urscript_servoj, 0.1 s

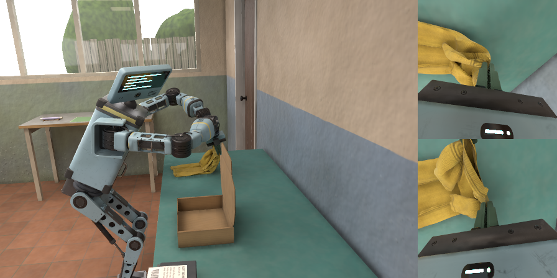R joints 113 19 -77 83 77 -81 -33, 608 -25 120, 23 25 -94, 97 7 25, 3. L joints 141 27 -117 94 -81 55 -20, 595 98 122, 27 -19 -94, 96 13 25, 3. Torso joints 369. Base. Camera 392 -1763 693, 9 96 -27, 99 -10 -3
servoj([1.9698, 0.3331, -1.3404, 1.4484, 1.3452, -1.4056, -0.5814]) # right
rq_move(249) # right
servoj([2.4688, 0.4701, -2.0465, 1.6371, -1.4059, 0.9601, -0.3553]) # left
rq_move(248) # left
set_torso([0.369])
set_base([0.000, 0.000, 0.0000])

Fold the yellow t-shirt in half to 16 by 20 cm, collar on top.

servoj([1.9580, 0.2961, -1.3445, 1.3535, 1.3454, -1.3908, -0.6390]) # right
rq_move(251) # right
servoj([2.4204, 0.4486, -2.0359, 1.5478, -1.3845, 0.9610, -0.4231]) # left
rq_move(254) # left
